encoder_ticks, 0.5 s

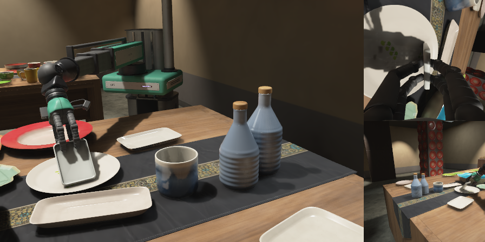R joints -8 114 114 31 -59 -50, 860 225 841, 44 51 -74, 48 56 68, 0, tips 18 -6 145, 18 8 146, -18 7 146, -18 -6 146. Torso joints 692. Camera 1540 805 1173, -90 -32 -30, -33 94 -3
1957,114,114,2404,1372,1476,0,18,-6,145,18,8,146,-18,7,146,-18,-6,146,692

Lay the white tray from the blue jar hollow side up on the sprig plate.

1958,114,114,2384,1359,1491,0,18,-5,145,18,7,146,-18,6,146,-18,-5,146,692
